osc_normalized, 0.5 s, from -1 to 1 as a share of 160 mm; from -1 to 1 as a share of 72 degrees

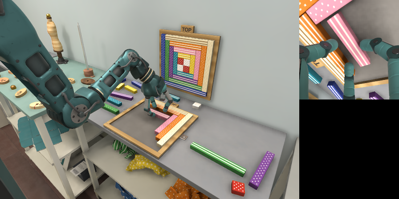R 477 169 33, 17 5 -99, -84 53 -11, 45, tips 0 -30 153, 25 15 152, -28 16 153. Base. Camera 216 -421 472, 31 80 -52, 93 -38 -3

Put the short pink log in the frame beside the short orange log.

[0.122, 0.014, 0.012, 0.027, -0.004, 0.003, 0.43, 0.000, 0.008, 0.001, 0.000, 0.000, 0.000, 0.014, -0.007, 0.000, 0.000, 0.000, 0.000]
